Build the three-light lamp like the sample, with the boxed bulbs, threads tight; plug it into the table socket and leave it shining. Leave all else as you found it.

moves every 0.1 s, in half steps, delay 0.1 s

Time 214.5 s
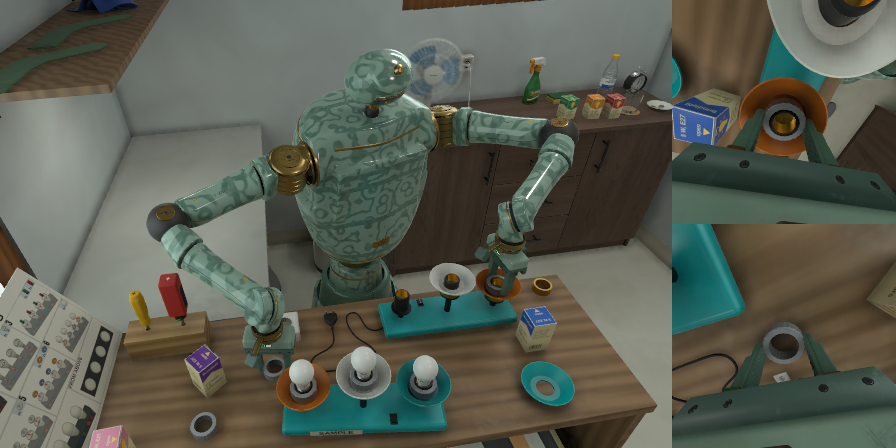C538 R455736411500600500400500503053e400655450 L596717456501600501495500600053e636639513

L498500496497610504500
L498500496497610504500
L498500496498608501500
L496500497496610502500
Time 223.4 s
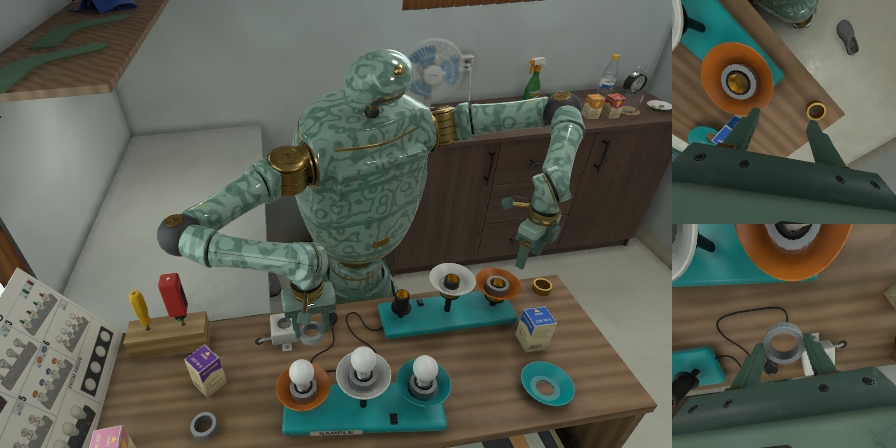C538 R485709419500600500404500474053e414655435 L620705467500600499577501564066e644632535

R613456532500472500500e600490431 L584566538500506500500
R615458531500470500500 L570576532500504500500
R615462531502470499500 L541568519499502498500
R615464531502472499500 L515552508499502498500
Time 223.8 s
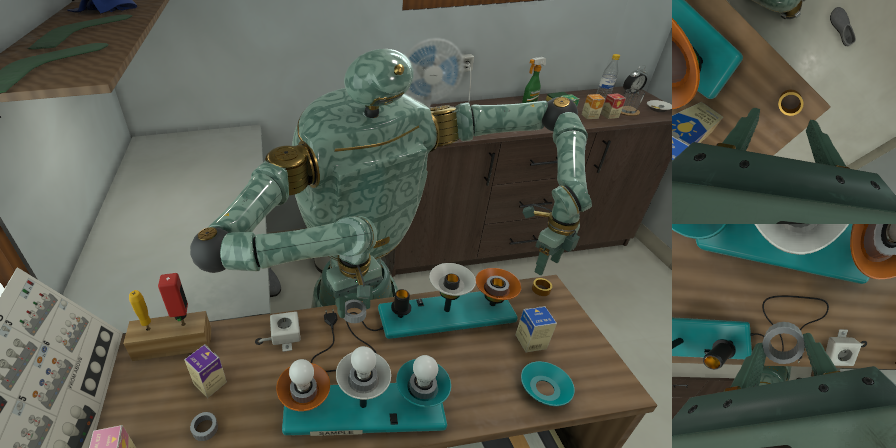C538 R510699427500600500412500453053e438653422 L635720474499600500579501561066e646639542

R615466531499472498500 L503528501
R616468533499472498500
R617470532499472498500
R619472531499470498500e623480504
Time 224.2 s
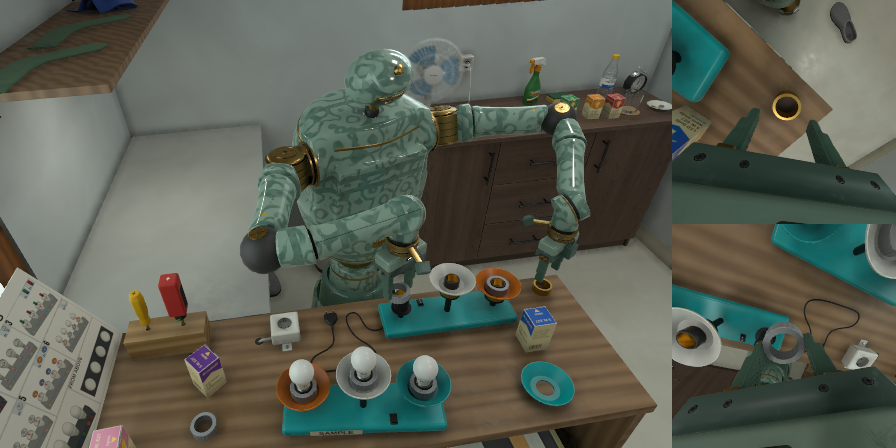C538 R536692434499600500424499435053e466647418 L635724474500600499580501561066e647641542

R620476533501470497500e622486514
R620480533501472497500
R619490531499472498500
R611502529499472498500
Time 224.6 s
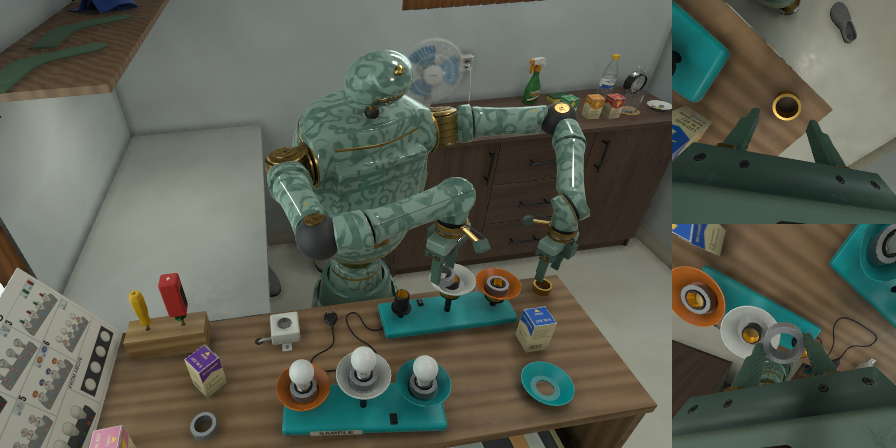C538 R562688442499600500440500420053e493642424 L635724474500600499580500561066e647641542

R575524520499480498500
R537536510500490496500
R512526501500496496500
hold
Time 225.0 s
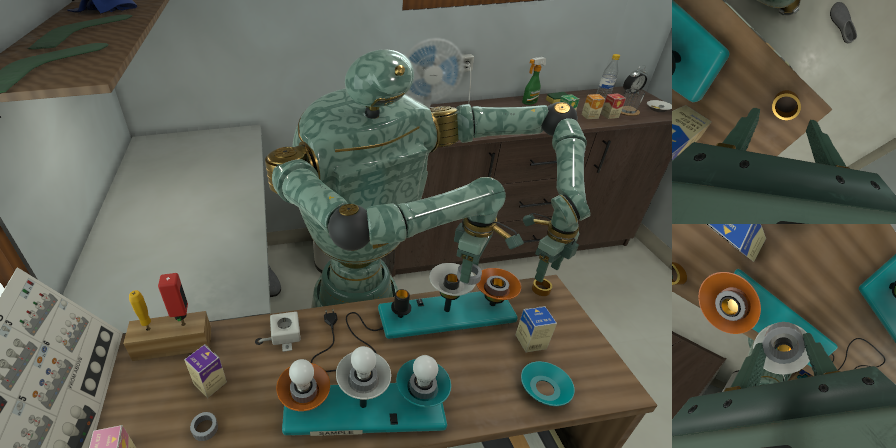C538 R573694445500600500448500415053e502644428 L635724474500600499580501561066e647641542

hold
hold
hold
hold
hold
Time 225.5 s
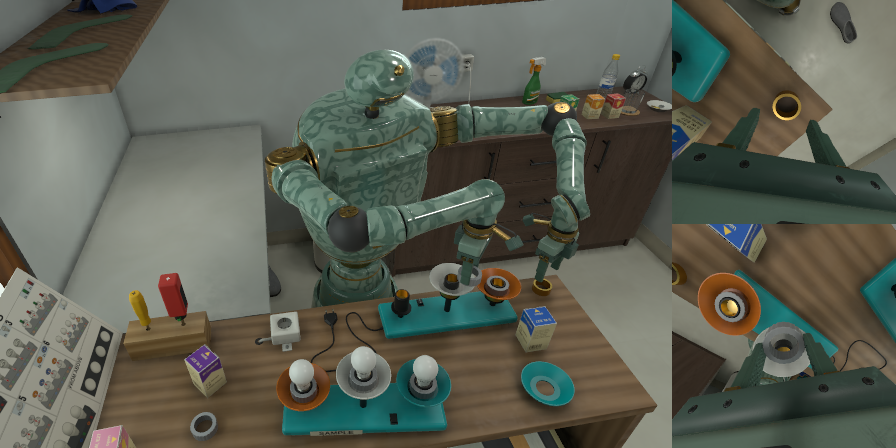C538 R573694445501600500448500414053e502644428 L635724474500600499579501561066e647641542

hold
hold
R497498499
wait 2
R496500505
R477510525e487518493
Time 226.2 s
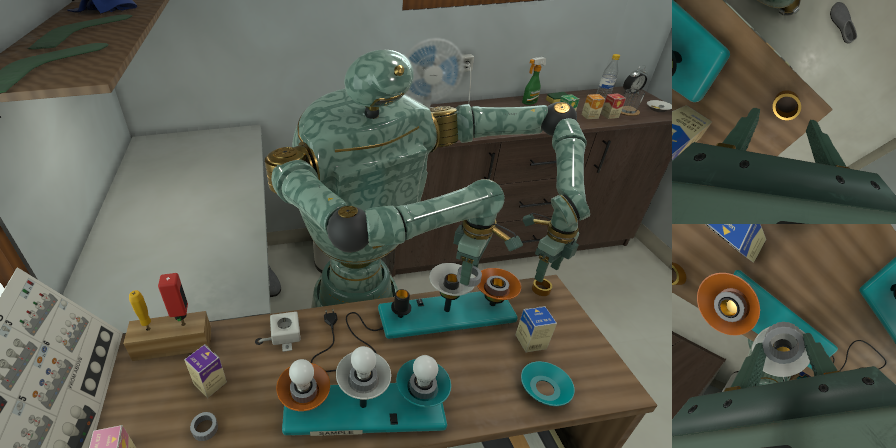C538 R572694445501600500448500414053e502644428 L635724474500600499579501561066e647641542

R459522543501500502500
R463526537
R478526523
R492526511
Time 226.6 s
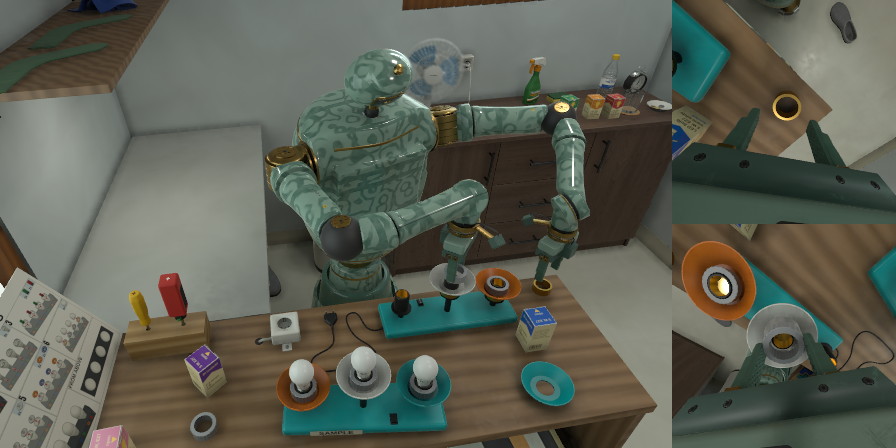C538 R565699452500600500448500415053e498650426 L635724474500600499579501561066e647641542

R499524503
R500520500
R498516501
R498508501
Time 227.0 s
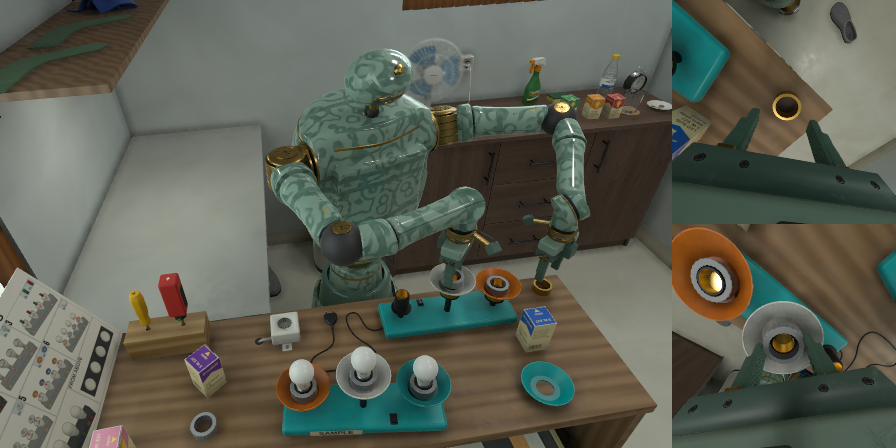C538 R565704452500600500448500414053e498652426 L635724474500600499580501561066e647641542

hold
hold
R500502500500544500500
R500502500500590500500e501528502
R500502500500606500500
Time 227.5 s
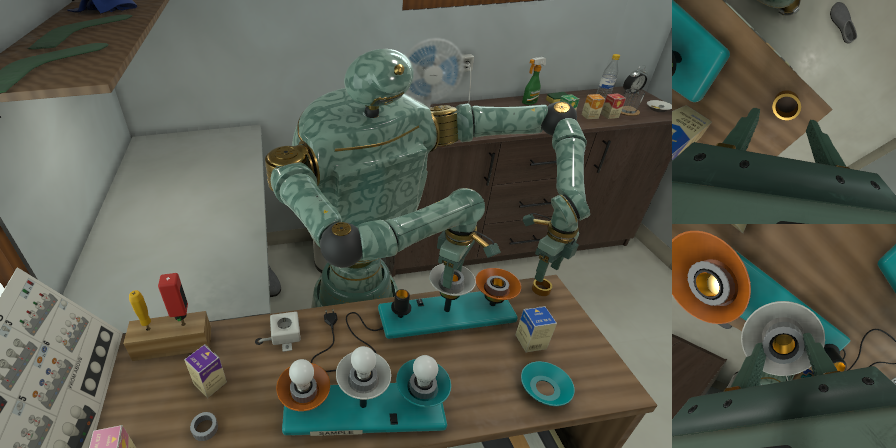C538 R565704452500600500430500428053e498655426 L635724474500600499579501561066e647641542

R500502500499608498500e502534504
R500502500497608499500
R498502501500608500500
R498502501499608498500e498510501
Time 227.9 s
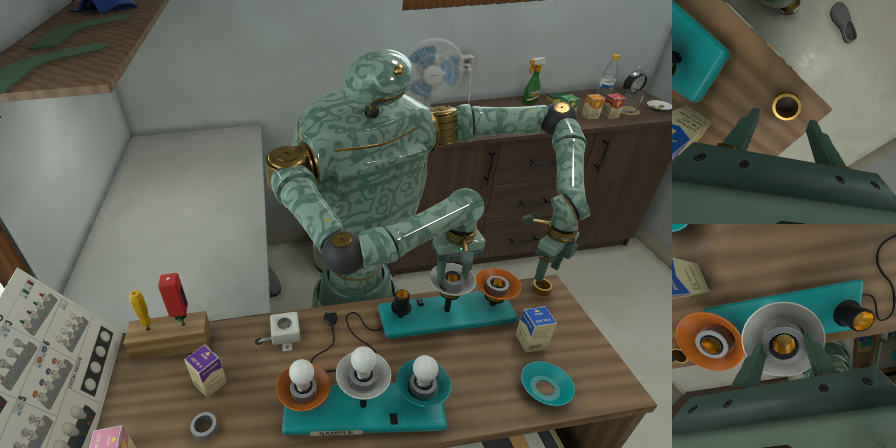C538 R565704452500600500400500501053e499661427 L635724474500600499580501561066e647641542

R497502499499608498500e497502499
R497502499499608498500e497502499
R497502499500608500500e497500499
R497502499500608500500e500498500
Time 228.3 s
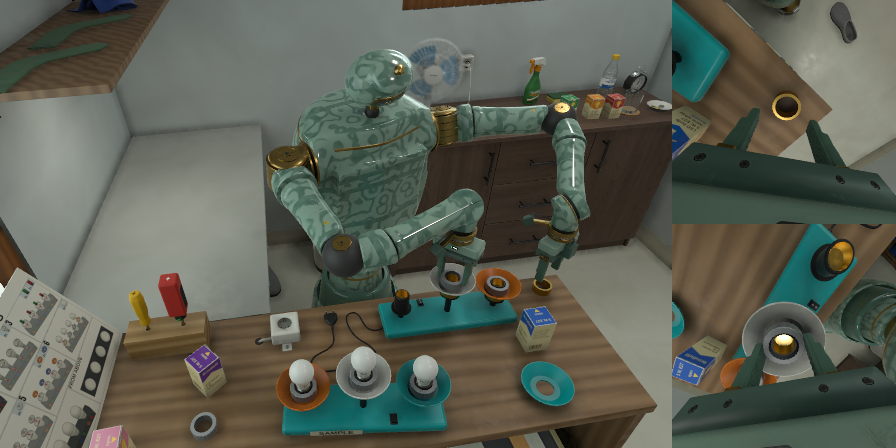C538 R565704452500600501432500573053e498661427 L635724474500600499579501561066e647641542

R497502499498608501500
R498502501498608501500e500502500
R496502502499608498500e499496498
R496500502497606499500
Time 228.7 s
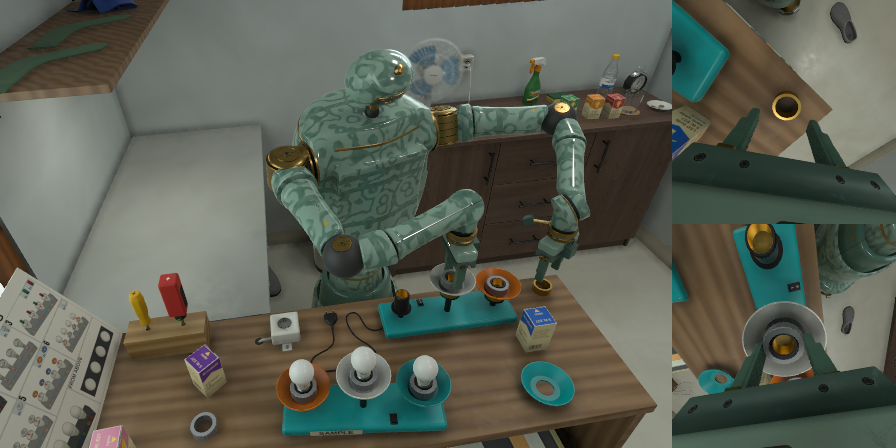C538 R565704452500600501506499600053e498661427 L635724474500600499580501561066e647641542

R496500502498606501500e501504502
R496500502500608500500e500498500
R496500502500608500500e500496500
R496500502500608500500e503500501
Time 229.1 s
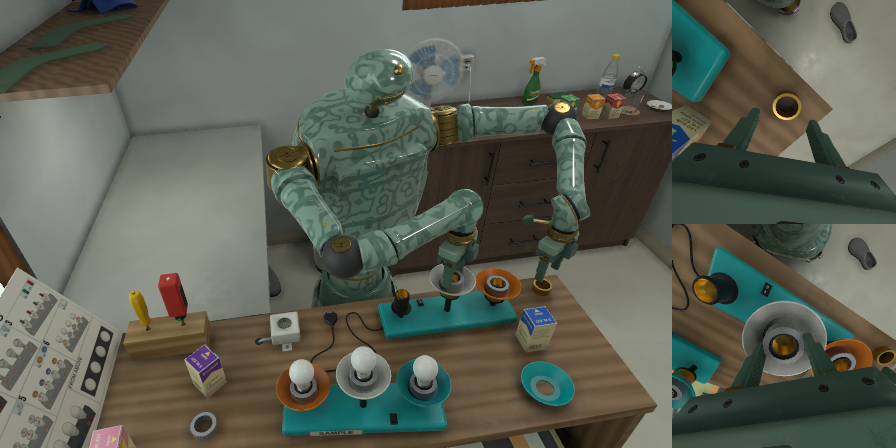C538 R565705452501600500576500565053e498661427 L635724474500600499579501561066e647641542

R496500502500608500500e503502501
R497500504500608500500e502498499
R499500503500606500500e500498500
R499500503500606500500e500500500
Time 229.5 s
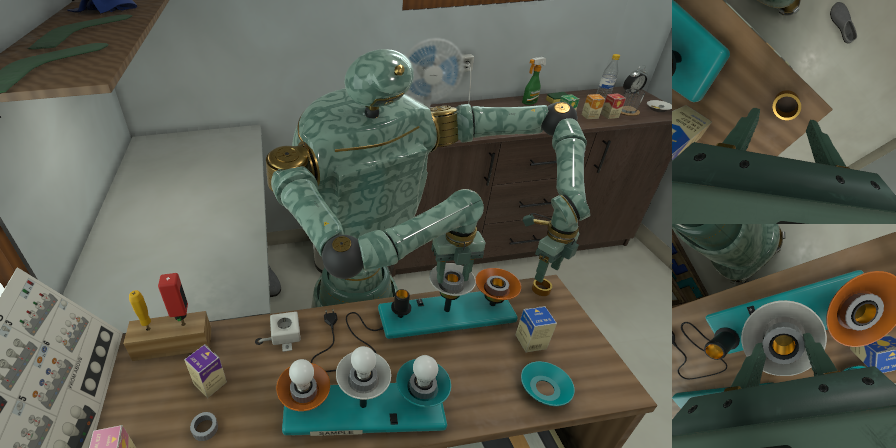C538 R565705452500600500599500490053e498661427 L635724474500600499580501561066e647641542

R499500503499608498500e500502500
R499502503499608498500e500500500
R499500503499606498500
R499500503499606498500
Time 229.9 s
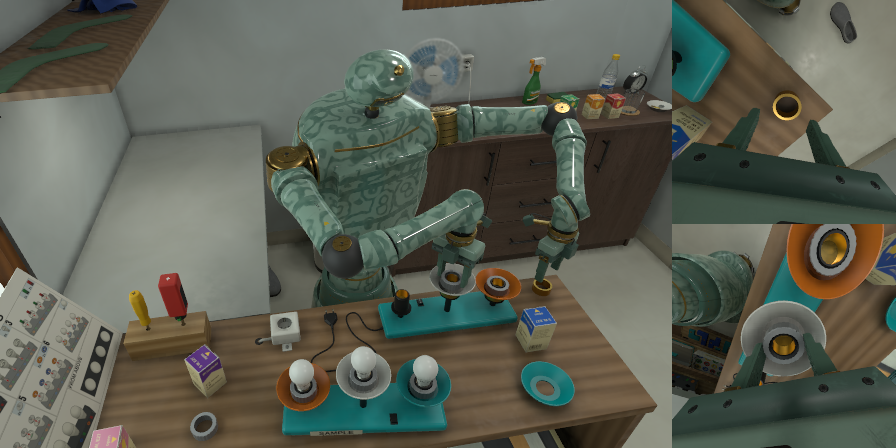C538 R565705452500600500561500421053e498662427 L635724474500600499580501561066e647641542

R499500503499606498500
R501500502499606498500
R501500502499600498500
R501500502500562500500
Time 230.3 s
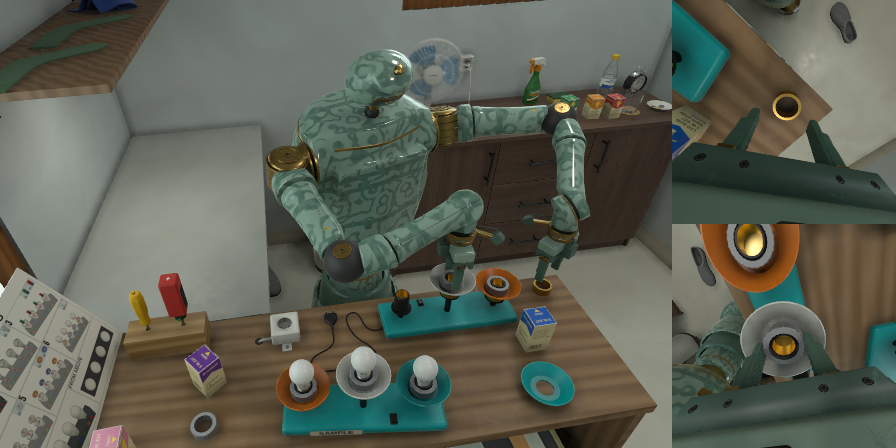C538 R565705452500600500486500401053e499668429 L635724474500600499579501561066e647641542

R501500502500522500500
hold
hold
R500500500500454500510
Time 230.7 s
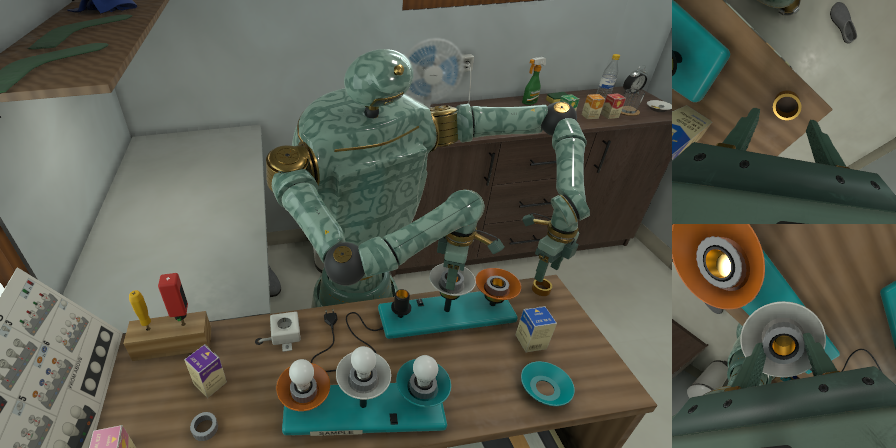C538 R565705452500600500467500405053e499669429 L635724474500600499580501561066e647641542

R500500500500410500509
R498500501500396500500
R498498501500396500500
R498498501500396500500
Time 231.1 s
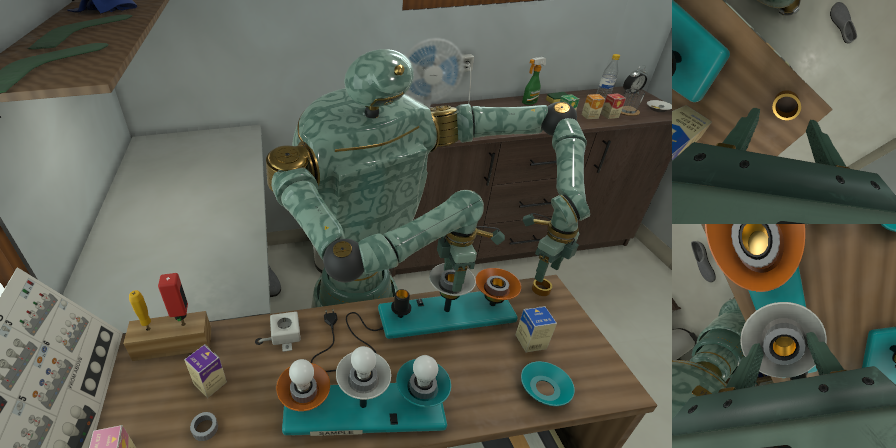C538 R565705452500600500530500404062e499663427 L635724474500600499579501561066e647641542

R500498500500396500500
R500498500500396500500e498476496
R498500501501396502500
R498500501501396502500
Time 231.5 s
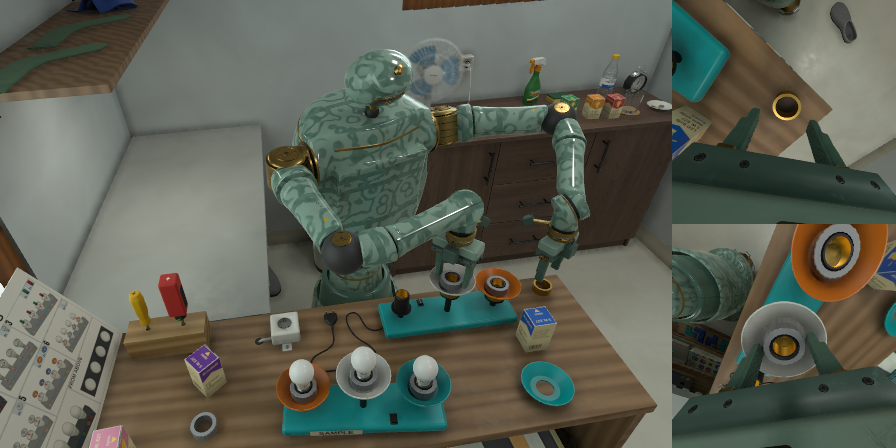C538 R565705452500600500589500454062e498657426 L635724474500600499579501561066e647641542

R500498500500396500500
R500498500500396500500
R498500501500396500500
R498500501500398500500
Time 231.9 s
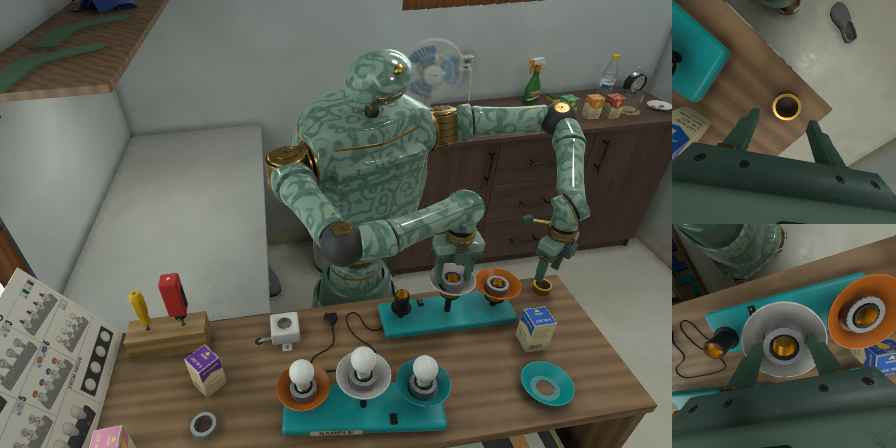C538 R565705452500600500595500531062e498650426 L635724474500600499579501561066e647641542

R498498501501396502500e500482500
R500498500501396502500
R500500500502396499500
R500498500502396499500
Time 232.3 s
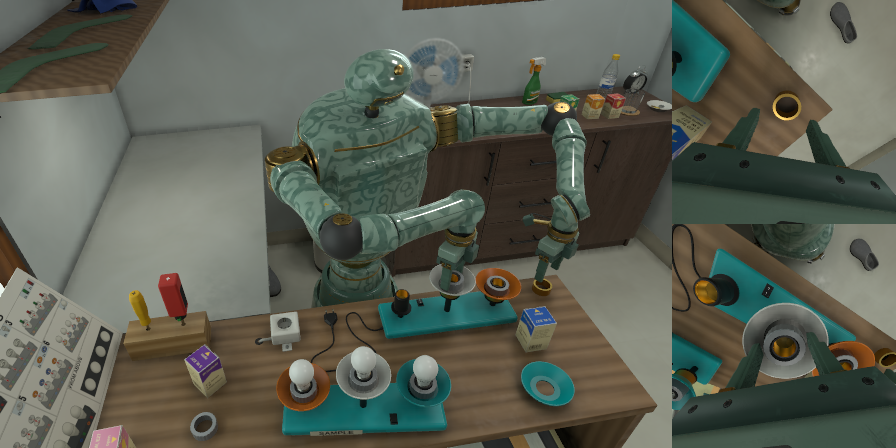C538 R565705452500600500545500589062e498646426 L635724474500600499580501561066e647641542

R498498501500396500500
R498498501501396502500
R498498501501396502500
R500500500500396500500
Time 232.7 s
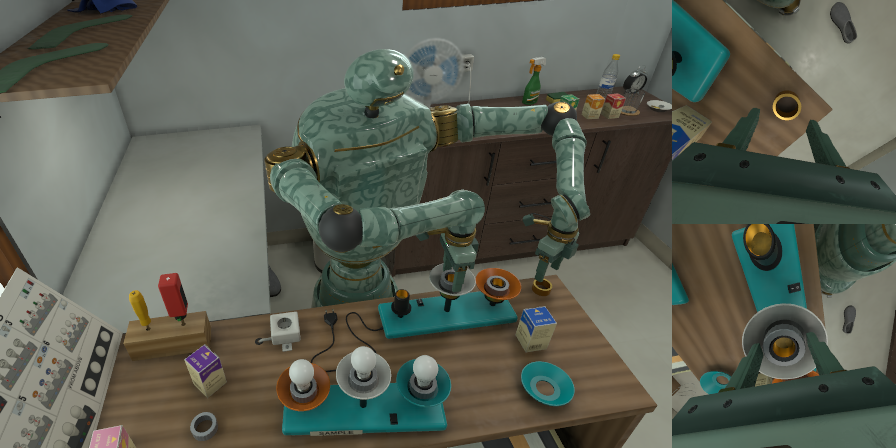C538 R565705452500600500468500595062e498640427 L635724474500600499579501561066e647641542

R500500500502396499500
R498500501501396502500
R498498501500396500500
R498498501501396502500e501492502
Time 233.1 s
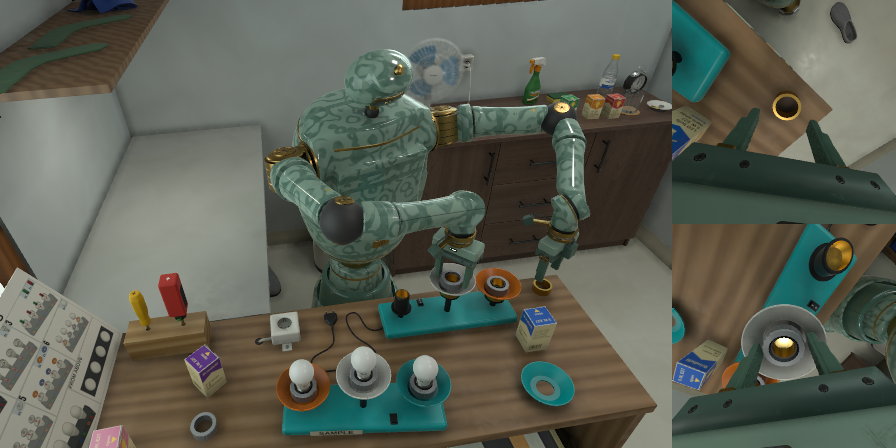C538 R565705452500600500410500543062e498636427 L635724474500600499579501561066e647641542

R500498500501396502500
R500500500501396502500
R498498501500396500500
R498498501502394499500
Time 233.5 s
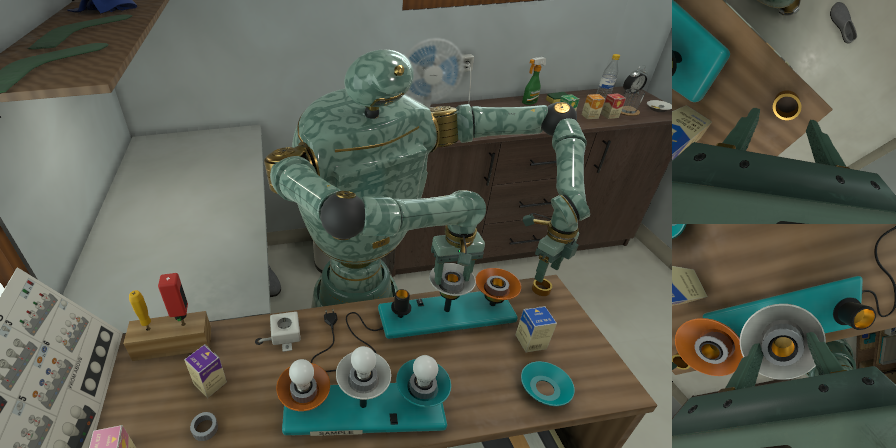C538 R565705452500600500406500466062e499634428 L635724474500600499580501561066e647641542

R498498501501394502500
R500500500501396502500
R500500500500412500488
R498500501500486500500
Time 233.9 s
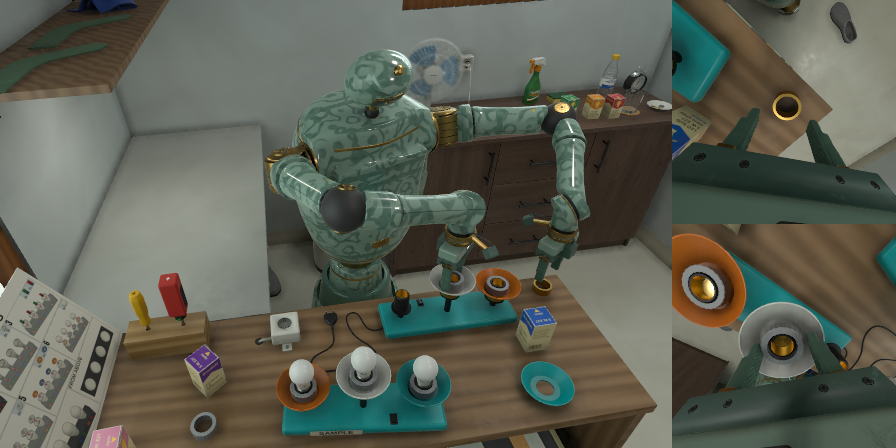C538 R565705452500600500457500410061e499631429 L635724474500600499579501561066e647641542

R497498499500566500500
R497498499500602500500
R497498499498610501493
R497498499499612498504e497516495
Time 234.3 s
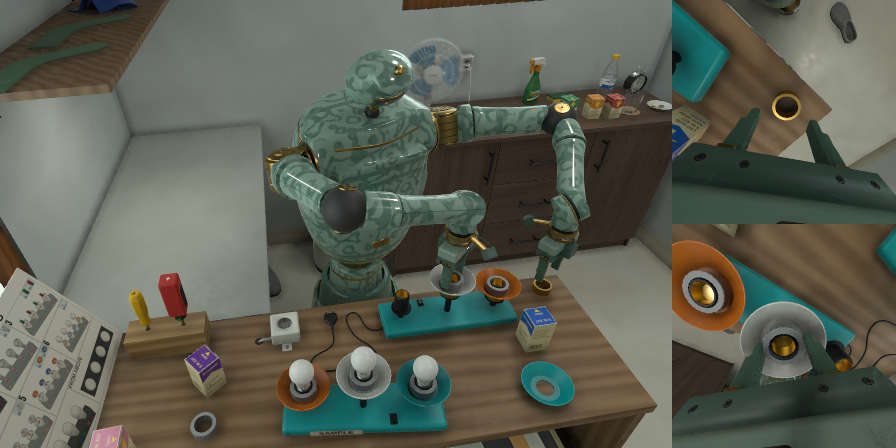C538 R565705452500600500423500437054e499633429 L635724474500600499579501561066e647641542

R496498497499612498500
R496498497498612501500
R496498497498614501500
R496498497497612499500
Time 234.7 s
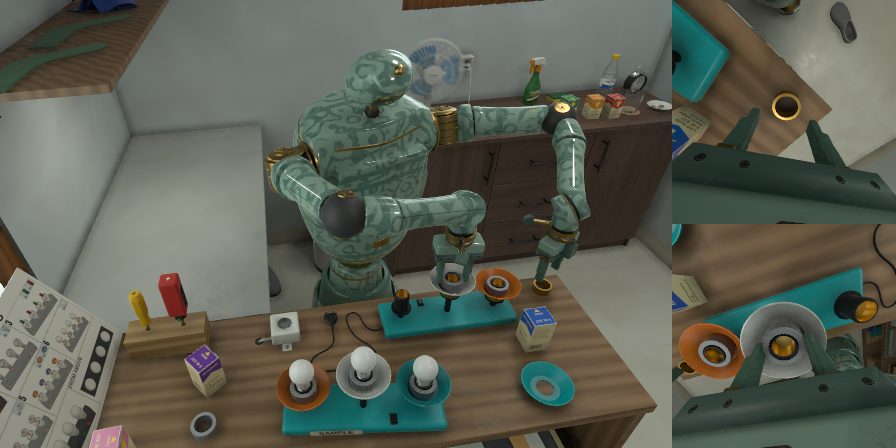C538 R566705452500600501401500514054e499636428 L635724474500600499579501561066e647641542

R496498497497612499500e495522494
R496498497497612499500
R495498498499612498500 L498498501
R495498498497612499500
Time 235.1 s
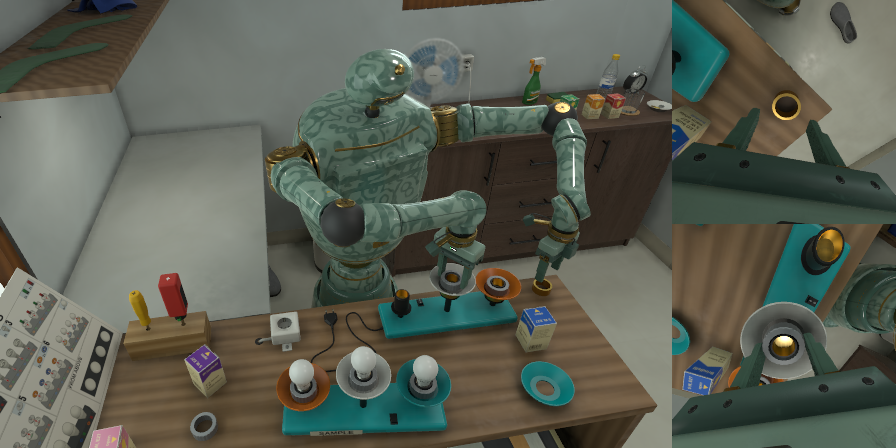C538 R566705452500600501443499582054e498641427 L635724474500600499579501561066e647641542

R495498498498612501500
R496498500498612501500
R496498500498612501500
R496498500498612501500
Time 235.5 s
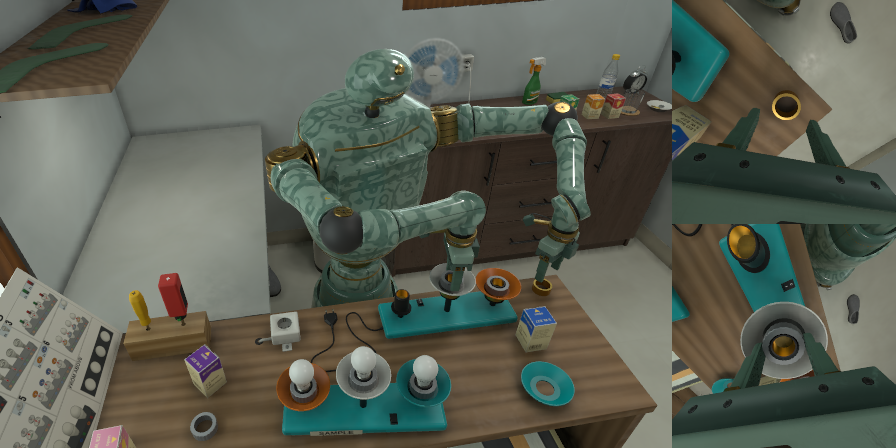C538 R566706452501600501522499598054e498645426 L635724474500600499580501561066e647641542

R496498500498612501500e499528498
R496498500498612501500
R496498502498612501500
R496498502498612501500
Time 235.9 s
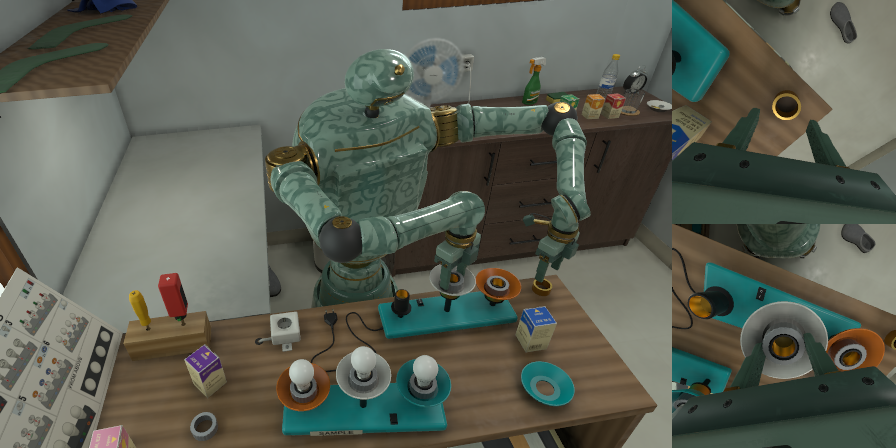C538 R565706452501600500587499550054e498651426 L635724474500600499580501561066e647641542

R496498502498612501500
R496498502500610500500
R497498504500610500500
R499498503500610500500
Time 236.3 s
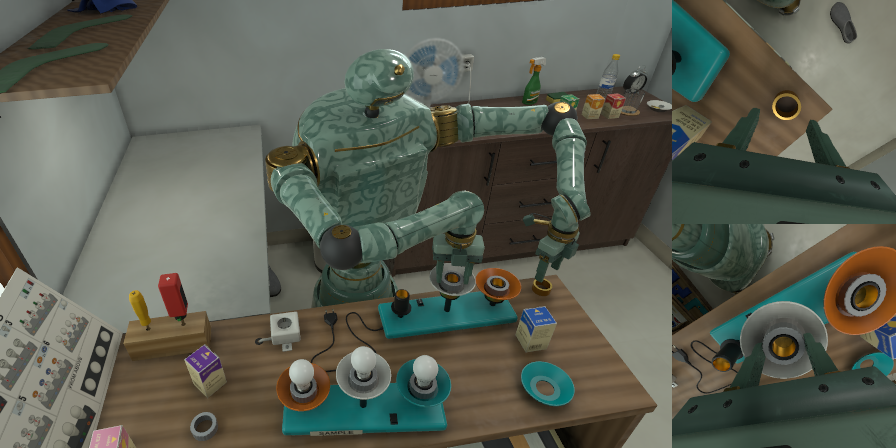C538 R565706452500600500595500469054e498656426 L635724474500600499580501561066e647641542

R499498503500608500500e503536505
R499498503499608498500
R499498503499608498500
R501498502499610498500
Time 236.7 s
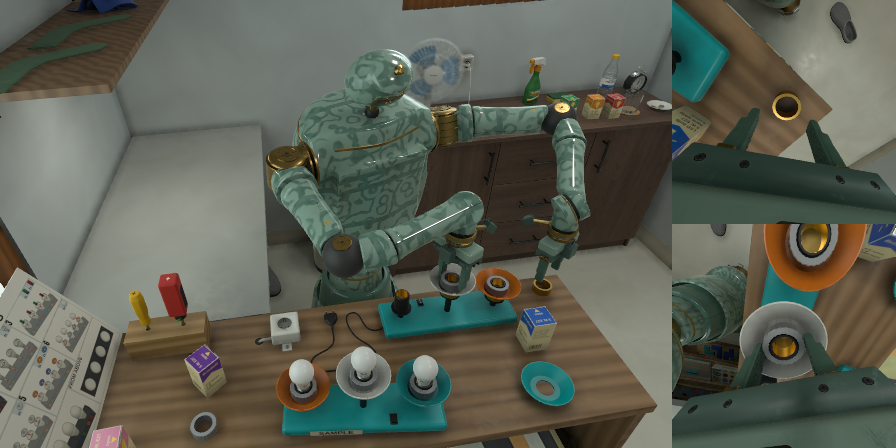C538 R565706452499600500542500409054e499663427 L635724474500600499580501561066e647641542

R501498502499602498500
R501498502499562498500
R501498502499522498500
hold
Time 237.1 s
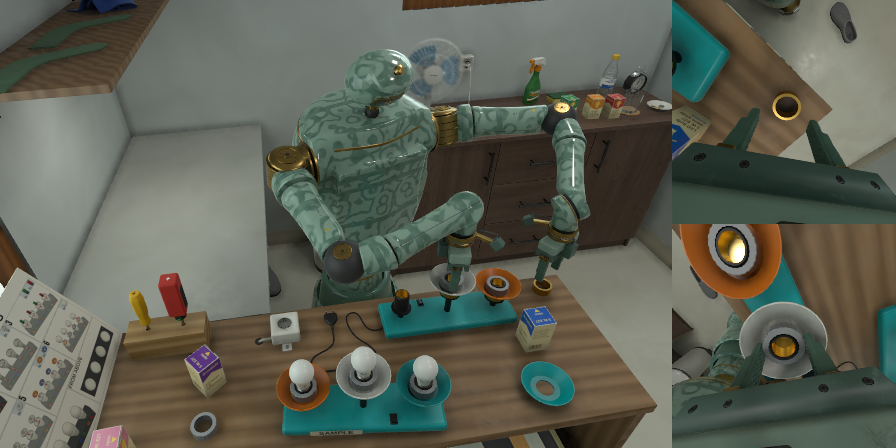C538 R565706452499600500484500401054e499667429 L635724474500600499580501561066e647641542

hold
R500498500499454498510
R500498500500408500508
R498498501500392500500
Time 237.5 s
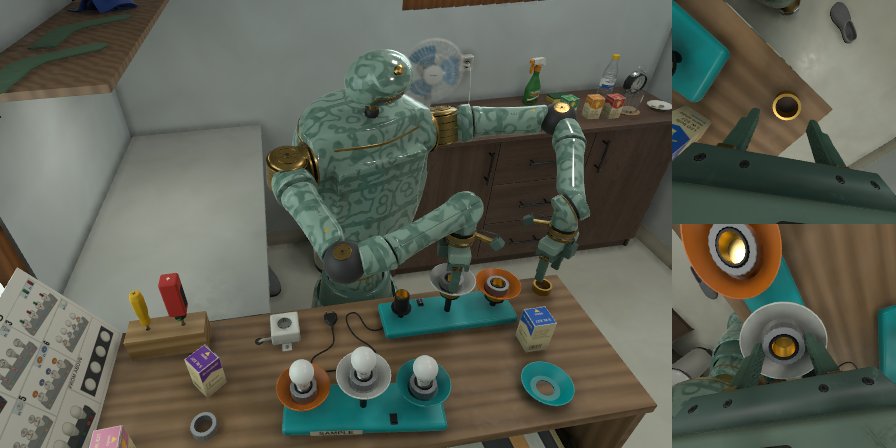C538 R565706452500600500507500400064e499664428 L635724474500600499579501561066e647641542

R498498501500390500500
R498500501500392500500e497474495
R500500500500392500500
R500498500501392502500
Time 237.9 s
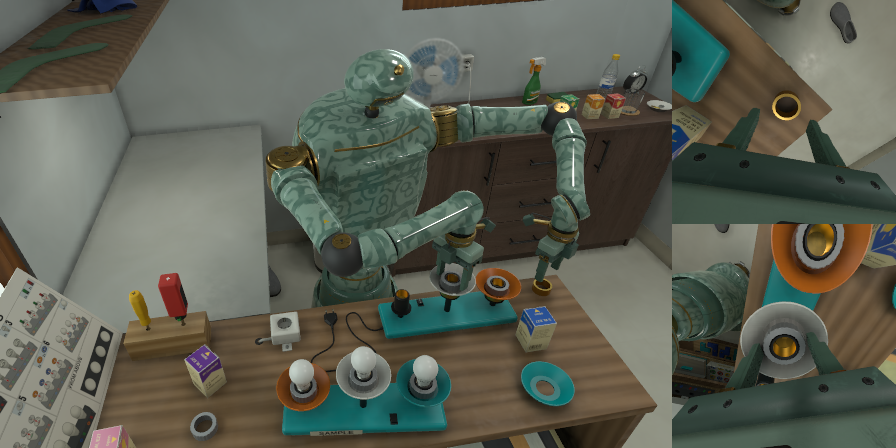C538 R565706452500600500578500438062e498658426 L635724474500600499579501561066e647641542

R498498501501392502500
R498498501500392500500
R498498501500392500500
R500500500500392500500e500480500
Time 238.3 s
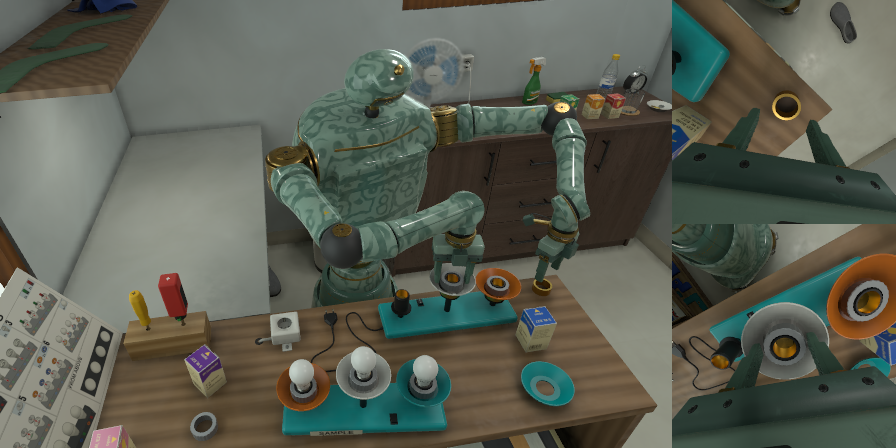C538 R565706452500600500599500515062e498651426 L635724474500600499579501561066e647641542

R500500500500392500500
R498498501501392502500
R498498501501392502500
R500498500502390499500
